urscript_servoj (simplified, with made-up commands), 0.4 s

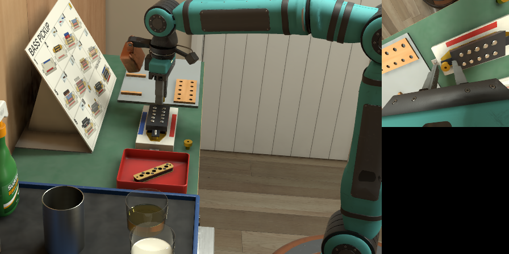R joints 15 -2 104 0 78 -9, 610 -150 62, -1 0 -100, 11 99 0, 33. Camera 448 1371 858, 4 -86 -50, -99 -9 7
servoj([0.2664, -0.0391, 1.8160, -0.0003, 1.3678, -0.1563])
rq_move(178)

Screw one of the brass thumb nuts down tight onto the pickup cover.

servoj([0.2647, -0.0415, 1.8190, -0.0031, 1.3591, -1.2334])
